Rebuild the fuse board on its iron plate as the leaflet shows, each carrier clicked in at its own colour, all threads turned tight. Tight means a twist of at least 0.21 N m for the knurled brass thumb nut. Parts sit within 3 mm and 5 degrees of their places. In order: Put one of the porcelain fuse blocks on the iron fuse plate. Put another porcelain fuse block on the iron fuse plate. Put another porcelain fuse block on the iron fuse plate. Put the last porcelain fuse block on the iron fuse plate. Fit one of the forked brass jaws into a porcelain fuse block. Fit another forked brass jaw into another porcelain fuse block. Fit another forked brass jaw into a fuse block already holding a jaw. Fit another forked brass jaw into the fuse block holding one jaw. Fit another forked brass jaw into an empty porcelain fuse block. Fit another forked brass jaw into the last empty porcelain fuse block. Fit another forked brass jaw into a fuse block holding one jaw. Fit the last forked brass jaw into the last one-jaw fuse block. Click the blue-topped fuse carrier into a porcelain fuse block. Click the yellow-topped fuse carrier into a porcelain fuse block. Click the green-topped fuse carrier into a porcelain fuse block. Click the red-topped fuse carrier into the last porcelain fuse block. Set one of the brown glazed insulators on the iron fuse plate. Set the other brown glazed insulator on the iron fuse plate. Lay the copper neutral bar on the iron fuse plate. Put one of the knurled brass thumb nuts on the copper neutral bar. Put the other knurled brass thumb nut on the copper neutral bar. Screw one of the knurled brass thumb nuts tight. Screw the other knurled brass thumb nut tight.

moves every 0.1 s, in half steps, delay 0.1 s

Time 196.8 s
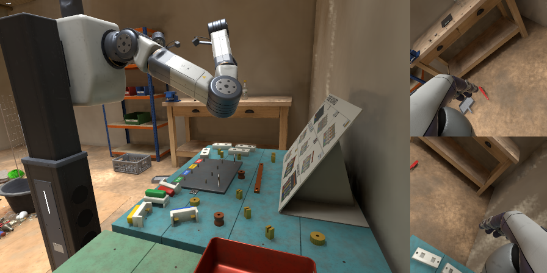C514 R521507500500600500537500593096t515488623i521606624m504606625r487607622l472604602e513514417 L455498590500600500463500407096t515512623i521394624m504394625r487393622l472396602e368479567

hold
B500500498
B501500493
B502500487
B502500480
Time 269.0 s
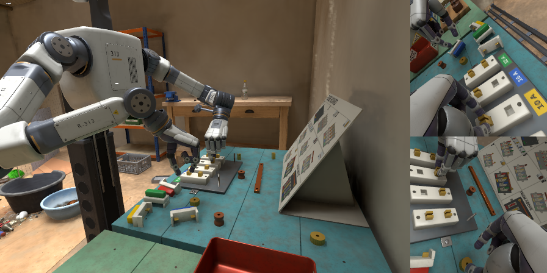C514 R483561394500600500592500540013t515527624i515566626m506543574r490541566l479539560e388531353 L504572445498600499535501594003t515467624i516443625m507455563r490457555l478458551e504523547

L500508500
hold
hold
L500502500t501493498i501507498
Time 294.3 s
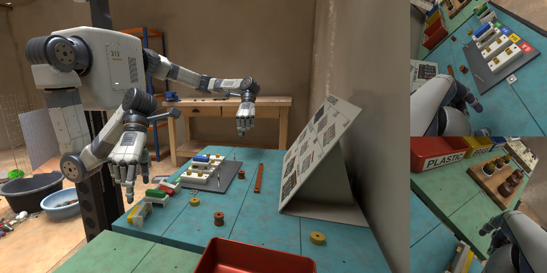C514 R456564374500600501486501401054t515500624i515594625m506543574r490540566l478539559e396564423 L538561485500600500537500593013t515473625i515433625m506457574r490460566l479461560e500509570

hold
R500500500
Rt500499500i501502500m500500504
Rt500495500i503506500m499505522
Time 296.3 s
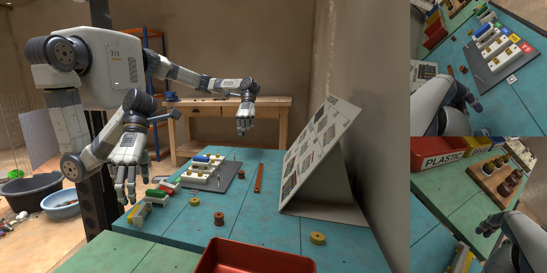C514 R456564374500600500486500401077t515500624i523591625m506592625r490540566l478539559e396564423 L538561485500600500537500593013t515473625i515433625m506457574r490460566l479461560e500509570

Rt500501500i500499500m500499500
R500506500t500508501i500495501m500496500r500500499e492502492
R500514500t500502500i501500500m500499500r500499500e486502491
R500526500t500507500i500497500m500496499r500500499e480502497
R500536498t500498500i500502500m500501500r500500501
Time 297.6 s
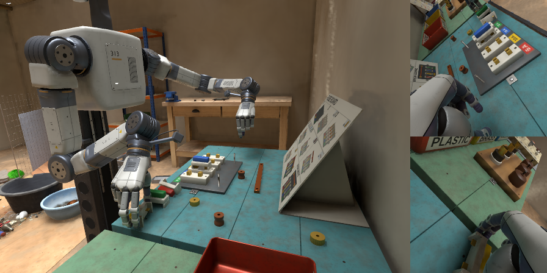C514 R456580374500600500485500401073t515503625i524591625m506591625r490540566l478539559e387564423 L538561485500600500537500593013t515473625i515433625m506457574r490460566l479461560e501509570

hold
hold
Rt500503500i500495500m500495500
R500500500500498500500
Ri500495500m500495500
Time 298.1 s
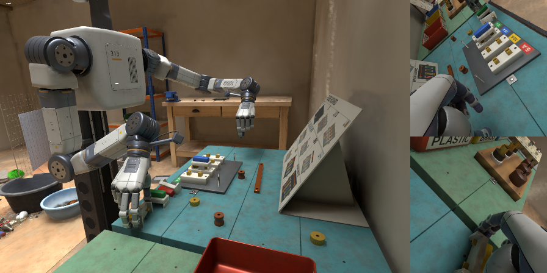C514 R456580374500600501486500401067t515505625i524587625m506587625r490540566l478539559e386564423 L538561485500600500537500593013t515473625i515433625m506457574r490460566l479461560e501509570

Rt500502500i500495500m500495500
Rt500502500m500495500
Rt500499500i500501500m500495500
Rt500503500i500499500m500499500
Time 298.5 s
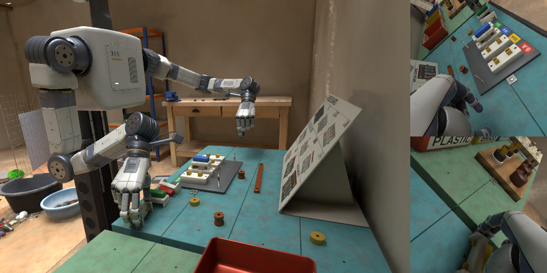C514 R456580374500600501486500401063t515505625i524584625m506583626r490540566l478539559e386564422 L538561485500600500537500593013t515473625i515433625m506457574r490460566l479461560e501509570

Rt501513500i499494500m500496499r500500498l501500498
Rt501522498i499489499m500492498r500500497
R500498500t501522498m500490498r500500497l501501497
R500486500t501522498i499488499m500488498r500500497
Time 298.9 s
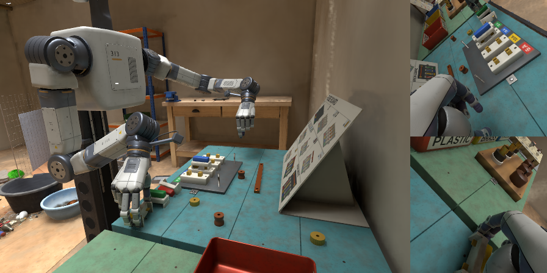C514 R456580374500600501486500401060t515508625i524583625m506583625r490540564l479539557e386564423 L538561485500600500537500593013t515473625i515433625m506457574r490460566l479461560e501509570

R500470500r500500497l500500498
R502452500500502500500r500500497l500500498
R510442498r500500497l500500498
R530456493
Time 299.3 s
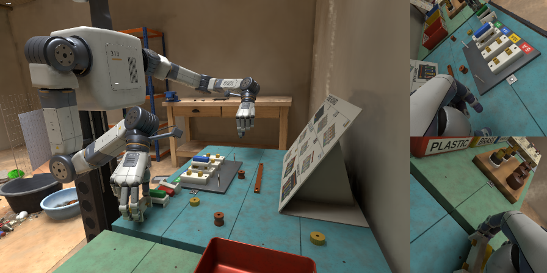C514 R456573374500600500485500401060t515508625i524583625m506582625r490540560l479540554e391564421 L538561485500600500537500593013t515473625i515433625m506457574r490460566l479461560e501509570

R556476488r500501497l500501498
R587492481e583490473
R611498476e599484468
R627500473r499501499l500501499e604474460
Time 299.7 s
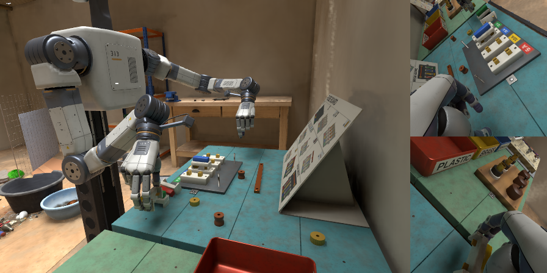C514 R469569371500600501485501401060t515508625i524583625m506582625r491541557l478541552e408562416 L538561485500600500537500593013t515473625i515433625m506457574r490460566l479461560e501509570

R633498471e604466456
R635498469e602458456
R631500471500498498500r500502499l500500499e596450452
R633506473e594442454
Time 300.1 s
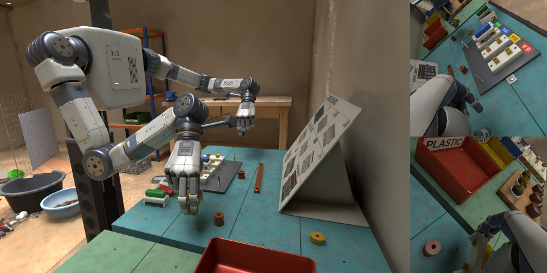C514 R500569364499600501486501401060t515508625i524583625m506582625r490542556l478542551e430554407 L538561485500600500537500593013t515473625i515433625m506457574r490460566l479461560e501509570

R627514471e591436464
R611530476e575438467
R587542481e557448478
R553540486e536466491
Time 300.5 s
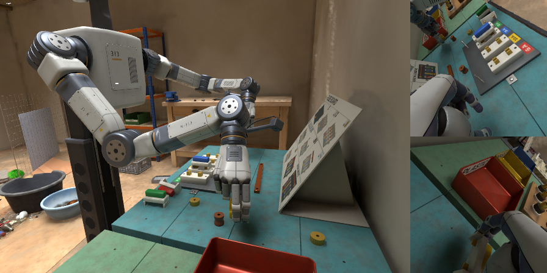C514 R521573360499600501486500401060t515508625i524583625m506582625r490543556l478542551e446541400 L538561485500600500537500593013t515473625i515433625m506457574r490460566l479461560e501509570

R528530495e518484499
R510516500
hold
hold
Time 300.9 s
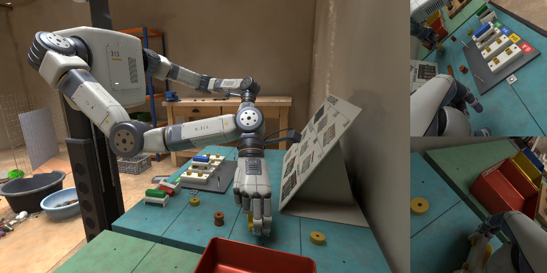C514 R527578358500600501486500401060t515508625i524583625m506582625r490543556l478542551e448539400 L538561485500600500537500593013t515473625i515433625m506457574r490460566l479461560e501509570

hold
R500504498498500502500
R500508496498500504500
R500508498
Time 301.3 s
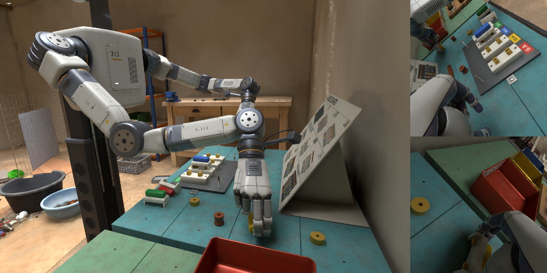C514 R526579358498600500486500401060t515508625i524583625m506582625r490543556l478542551e449538400 L538561485500600500537500593013t515473625i515433625m506457574r490460566l479461560e501509570

R500508500t500522498
hold
hold
hold
Rt500517499i499491500m500492499
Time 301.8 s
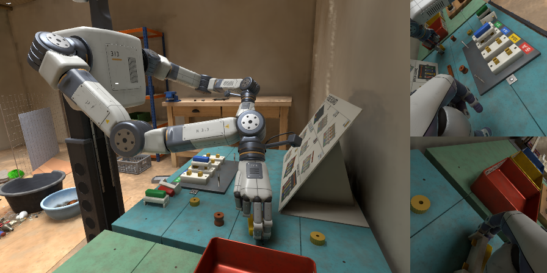C514 R526580358498600500486500401060t515508625i524583625m506582626r490543556l478542551e449538400 L538561485500600500537500593013t515473625i515433625m506457574r490460566l479461560e501509570

Rt500506500i500497500m500497500
Rt500499500i500501500m500501500
Rt500497500i500503500m500503500
Rt500495500i500505500m500505500
R500500500t500495500i500507500m500508500r500498504l501498504
R500488500t500498500i500504500m500506500r500499503l500499503
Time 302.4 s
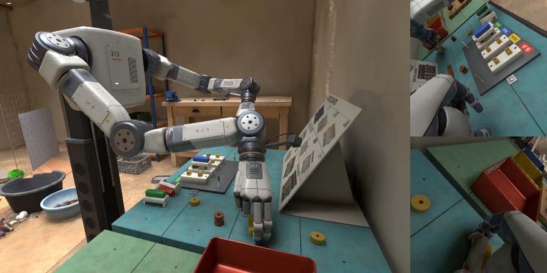C514 R526580358498600500486500401071t515502625i524589626m506588626r490543557l478541551e449538400 L538561485500600500537500593013t515473625i515433625m506457574r490460566l479461560e501509570

R500476500r500498507l501498505
R498464500t500501500r500499504l500499503
R498458500500500496500r500500504
R490470500497500482500m501500500r500500502l500500502
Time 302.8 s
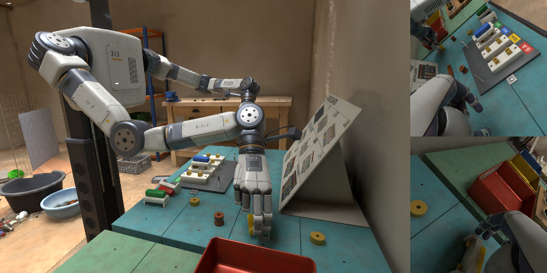C514 R526574358499600500486500401074t515502625i524591626m506591626r490541563l478539556e449538399 L538561485500600500537500593013t515473625i515433625m506457574r490460566l479461560e501509570

R480488501497500466500r500500502
R464502501492500444500r500500502l501500502e392576492
R456502504489500428500r500500502e354578464
R452506508489498422500r500499501l500500502e338564450
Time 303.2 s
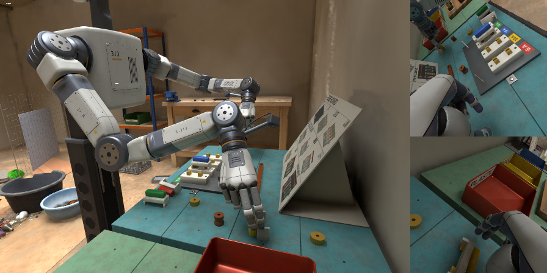C514 R522572358534594494486499401074t515502625i524591626m507591626r490541565l479539558e429552397 L538561485500600500537500593013t515473625i515433625m506457574r490460566l479461560e501509570

R458508510491498426500l500500501e353546470
R470510509496498444500e390530498
R482510507497498464500e435522521
R492506502e469512519
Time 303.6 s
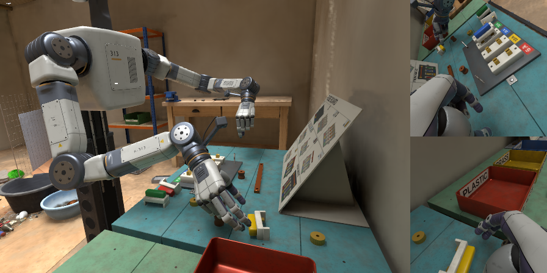C514 R516573360568572491487500401074t515502625i524591626m507591626r490540566l478539559e406559395 L538561485500600500537500593013t515473625i515433625m506457574r490460566l479461560e500509570

R498504500500500494500
hold
hold
hold
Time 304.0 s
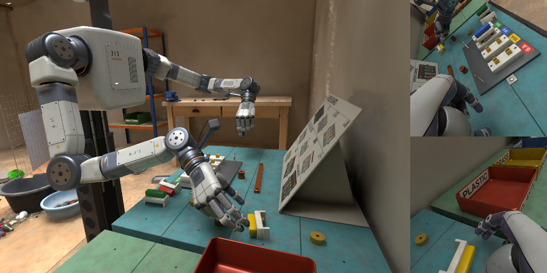C514 R516573360570570491487500401074t515502625i524591626m507591626r490540566l479539559e405559396 L538561485500600500537500593013t515473625i515433625m506457574r490460566l479461560e500509570

Ri499501500m500499499
Rt500497500i497505500m499485496
Rt500491500i495510500m498465482
Rt500488499i493512499m499460463
Rt500489498i494509498m501470455
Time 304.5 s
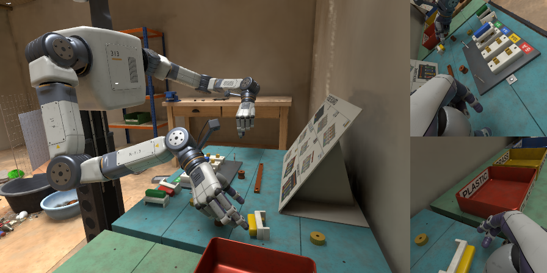C514 R516573360570570491487500401070t515494625i519602625m505556606r490540566l479539559e405559396 L538561485500600500537500593013t515473625i515433625m506457574r490460566l479461560e500509570

hold
hold
hold
Rm500500499
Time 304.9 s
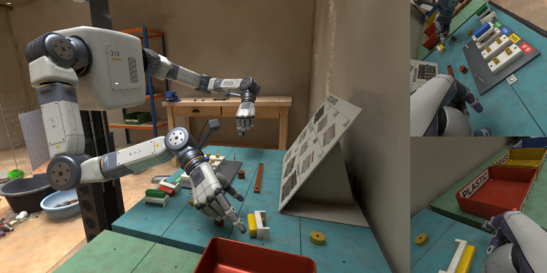C514 R516573360570570491487500401072t515487623i515606624m506543575r490540566l479539559e405559396 L538561485500600500537500593013t515473625i515433625m506457574r490460566l479461560e500509570

Rt501512502i500490502
hold
R506500500t500507501i500491501
R518500497t500503500i500496500
R534504497i500497500e530492491
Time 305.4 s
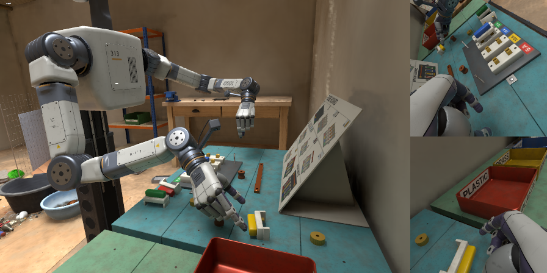C514 R518573359570570491487500401055t515498625i515594625m506543574r490540566l479539559e406559396 L538561485500600500537500593013t515473625i515433625m506457574r490460566l479461560e500509570

R546512494t500510501i500491501m500500498r500500498l500500499e537484477
R542520494500498500500t500501500i500497500m500501500r500500501l501500500e533484477
R524530495t500508500i500490500m500500498r500500499l501500499e516492489
R508532498t500496499i500505499m500500501r500500501l500500501
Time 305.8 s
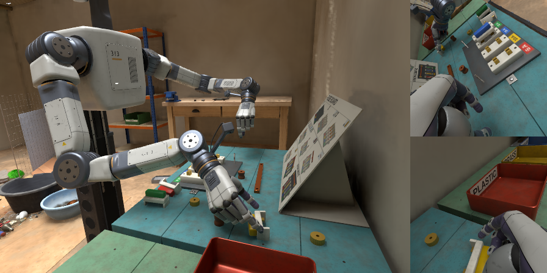C514 R525577358570570492488500401047t515504625i515587626m506544573r490540566l479539559e412557393 L538561485500600500537500593013t515473625i515433625m506457574r490460566l479461560e500509570

R500524500
R498516502
hold
R500502500
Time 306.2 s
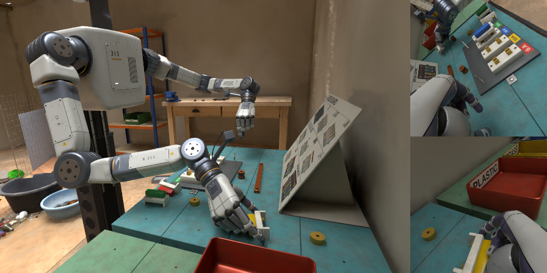C514 R525581358571570492488500401053t515501624i515593625m506543574r490540566l478539560e412557393 L538561485500600500537500593013t515473625i515433625m506457574r490460566l479461560e500509570

hold
hold
Re501494484
Re500484458
Re500474438
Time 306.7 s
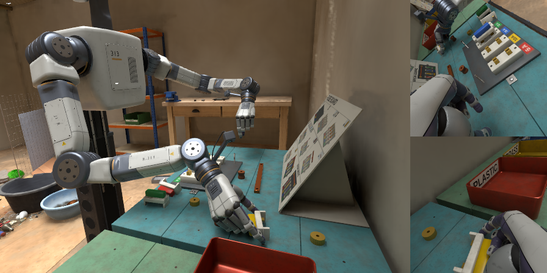C514 R526580359571570492488500401053t515500624i515593625m506543574r490540566l478539560e412556390 L538561485500600500537500593013t515473625i515433625m506457574r490460566l479461560e501509570

Re501470434
R500500500e505466436
Re508462440
Re510460444
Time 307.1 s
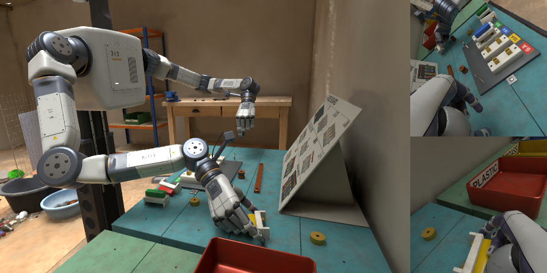C514 R526581359571570491488500401053t515500624i515593625m506544574r490540566l478539560e413549377 L538561485500600500537500593013t515473625i515433625m506457574r490460566l479461560e500509570

R500500498t500505500i500494500e510464452
Re507476470
R500500500500498502500t500505500i500494500
Rt500504500i500494500
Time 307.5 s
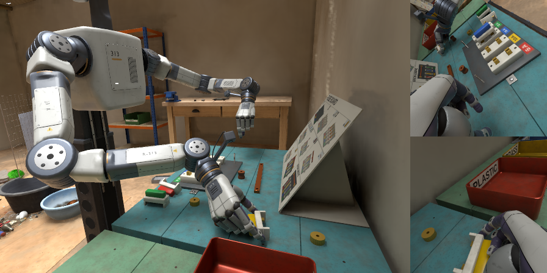C514 R525581358570571492488500401045t515505624i515587625m506544574r490540566l478539560e414544370 L538561485500600500537500593013t515473625i515433625m506457574r490460566l479461560e500509570

R500498500500500500500t500504500i500494500
Rt500504500i500499500
Rt500507500i500493500
Rt501519499i501481499m500500497r500500498l501500498
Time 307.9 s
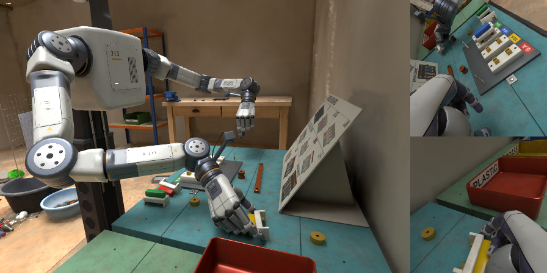C514 R525581358570571492488500401041t515507624i515584625m506544574r490540566l478539560e414544370 L538561485500600500537500593013t515473625i515433625m506457574r490460566l479461560e500509570

Rt502530496i503469495r500500497
Rt503532495i504468494m500500497r500500497l501500497
Rt503534494i504467493m500500497r500500497
Rm500500497r500500497l501500497
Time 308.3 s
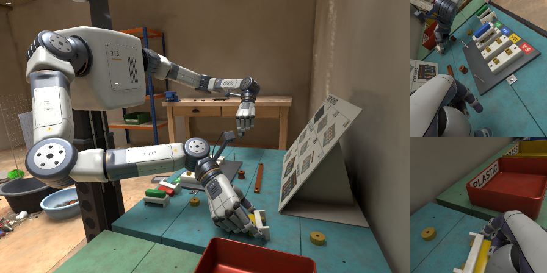C514 R525581358570571492488500401040t515508624i517583626m506544570r490540563l479539557e414544370 L538561485500600500537500593013t515473625i515433625m506457574r490460566l479461560e500509570

R500498500m500500497r500500497
R500486502t503533494m500500497r500500497l500500498
R498468504500498502500m500500497r500500497l500500498
R495440518500492510500
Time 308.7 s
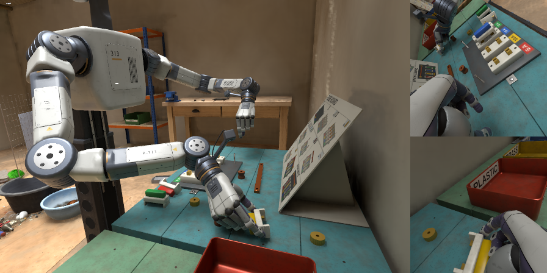C514 R525578359570571492488500401040t514509625i517583626m506544566r491540559l479539554e414543369 L538561485500600500537500593013t515473625i515433625m506457574r490460566l479461560e500509570

R492416538501484520500t504533494m500500497r500501498l500501498
R485404565501472536500e527464471
R480406591498460548500e545456474
R476426611494450558500m500501499r499501499l500501499e565450481
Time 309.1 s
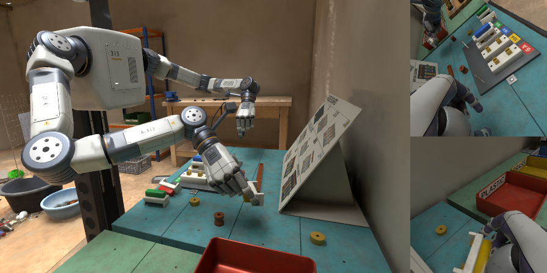C514 R521558374549587505511499401040t515509625i517583626m506544563r491541557l479540552e419537365 L538561485500600500537500593013t515473625i515433625m506457574r490460566l479461560e500509570

R475454623488448563500e578454499
R473476627483446565500e587464521
R473490627478446561500r500502499l500501499e588472539
R476498611478454551500e578476543
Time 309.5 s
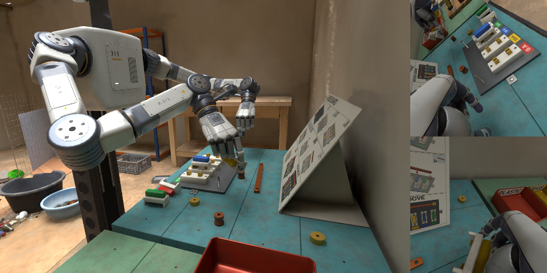C514 R515555396511599504543499410040t516509625i517583626m506545563r490542556l478541551e435530368 L538561485500600500537500593013t515473625i515433625m506457574r490460566l479461560e501509570

R482498597478462541500e579440521
R481500587477464535500e586400507
R478500593473462537500e601372522
R474502609466456541500e613366564
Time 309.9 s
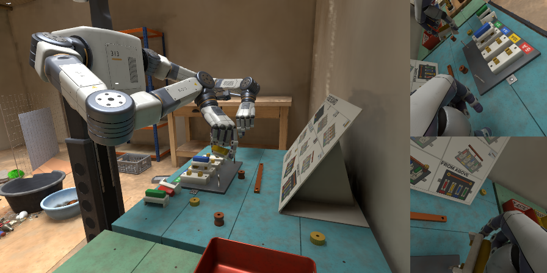C514 R508555418482597482569499428040t516509625i517583626m506545563r490543556l478542551e453512372 L538561485500600500537500593013t515473625i515433625m506457574r490460566l479461560e501509570

R471510621458452542500e610380610
R467522627451452538500e594410646
R469536617455456532500e568452659
R474548597461462524500e538494641
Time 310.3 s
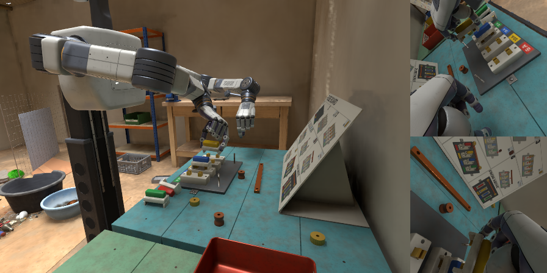C514 R502559439472581449587499451040t516509625i517583626m506545563r490543556l478542551e472494399 L538561485500600500537500593013t515473625i515433625m506457574r490460566l479461560e501509570

R481548567473472515500e516514603
R487536537486484507500t504533494i501467492
R495520514494494502500
R498510504
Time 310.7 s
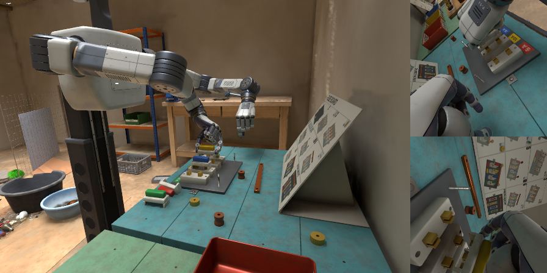C514 R499566447474570434593500463040t519508625i514582625m506545563r490543556l478542550e474497414 L538561485500600500537500593013t515473625i515433625m506457574r490460566l479461560e501509570

hold
R502500500502500500500t499533494i505468493
R500498500
R500498500t497533494
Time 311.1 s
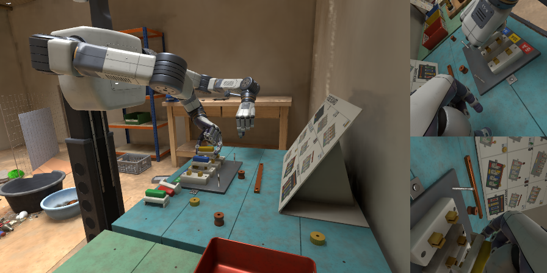C514 R500566448474571434593500463040t519508625i515582625m506545563r490543556l478542551e474497414 L538561485500600500537500593013t515473625i515433625m506457574r490460566l479461560e500509570

R502500500500496506500
R504502500500494510500e498508494
R504504498498494512500
R502504498498494512500e496514492
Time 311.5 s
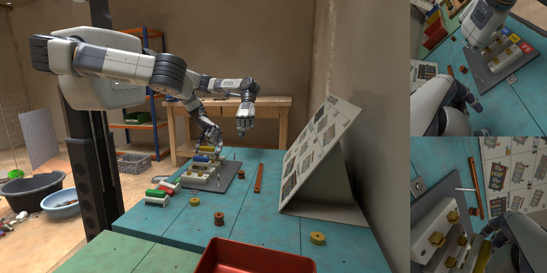C514 R500567447472569433594506467040t516508625i515583625m506545563r490543556l478542551e474498414 L538561485500600500537500593013t515473625i515433625m506457574r490460566l479461560e500509570

R502506500
R500508500e494520492
R500514500e494524496
R498518500e492526494
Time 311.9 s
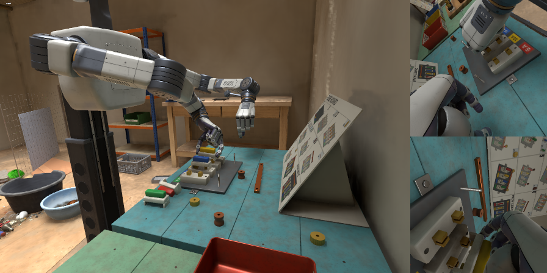C514 R500568447471568433594508468040t516508625i515583625m506545563r490543556l478542550e473502413 L538561485500600500537500593013t515473625i515433625m506457574r490460566l479461560e500509570

R500516500
R500510500
hold
R500502500
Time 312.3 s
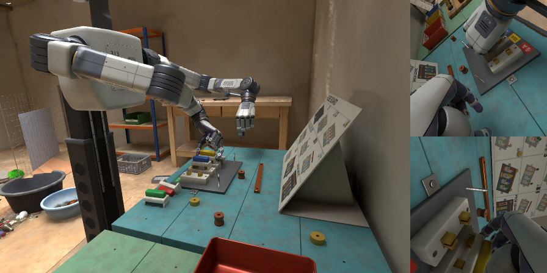C514 R500571447471568433594508468040t515508625i515582625m506545563r490543556l478542551e472504413 L538561485500600500537500593013t515473625i515433625m506457574r490460566l479461560e501509570

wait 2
R500506500
R500512500500502500500
R500518500500504500500
R500522498500506500500
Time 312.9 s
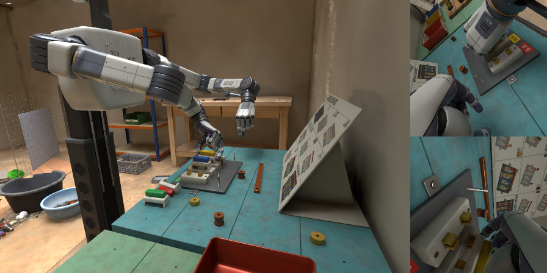C514 R500571447471568433594507466040t513508624i514582625m506545563r490543556l478542550e472505414 L538561485500600500537500593013t515473625i515433625m506457574r490460566l479461560e501509570

R500524498e492522500
R500526496502504502500
R500526496
R498524496
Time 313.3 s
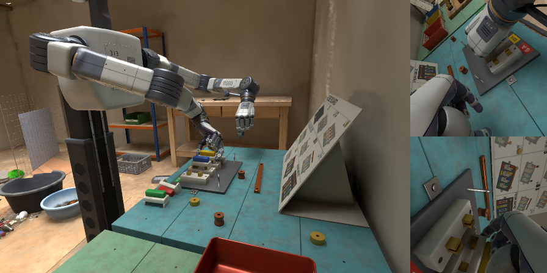C514 R500573448470568433593506464041t509507624i513582625m506545563r490543556l478542550e471507415 L538560485500600500537500593013t515473625i515433625m506457574r490460566l479461560e500509570

R498514496502498504500
R498508496
R498498496502494504500
R498490496502492504500e506482488
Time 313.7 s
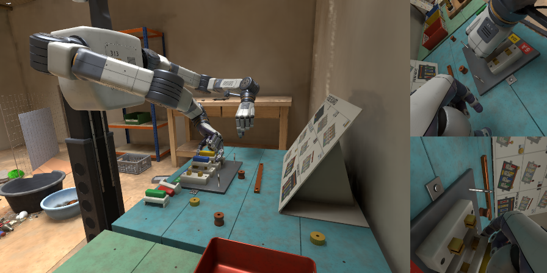C514 R500573448470568433593507464041t510507624i513581625m506545563r490543556l478542550e471507414 L538561485500600500537500593013t515473625i515433625m506457574r490460566l479461560e500509570

R498488498502494502500e506480490
R500488500t501535494e504484496
R500486500e504486498
Rt497534494e504486500
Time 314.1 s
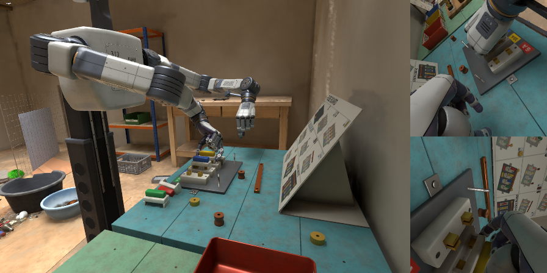C514 R500571447471568433594508468041t516507624i516582625m506545563r490543556l478542550e472504413 L538561485500600500537500593013t515473625i515433625m506457574r490460566l479461560e501509570

R500488502
hold
hold
Rt496526497i501476496
R500490502500498500500t498509500i500492500
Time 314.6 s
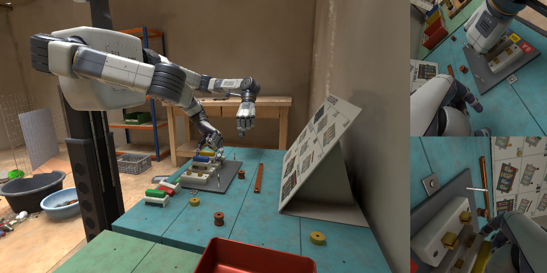C514 R500571447471568433594508468041t518507624i517582625m506545563r490543556l478542550e473503413 L538561485500600500537500593013t515473625i515433625m506457574r490460566l479461560e501509570

Rt500499500i500501500
Rt499497500i500503500
Rt499496500i500505500
R500500502t498492500i499511500m500499505r500498504l500498504
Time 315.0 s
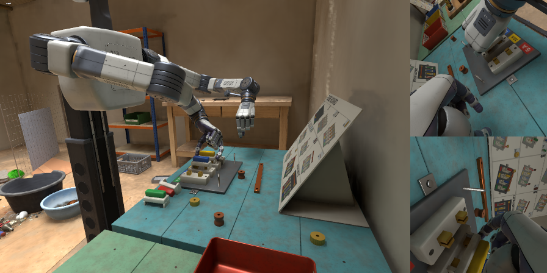C514 R500569447472568432595507468046t518504625i517585626m506545563r490543556l478542550e473503413 L538561485500600500537500593013t515473625i515433625m506457574r490460566l479461560e500509570

R500488500t498495500i499508500m500498507r500499504l500499503e504486500
R498470498t498499500i498505500m500498507r500498507l501498505e508468496
R492448490504494500500i499500500m500500506l501499502e509452478
R481440477510484498500m500501504r500500504l500500502e502452442
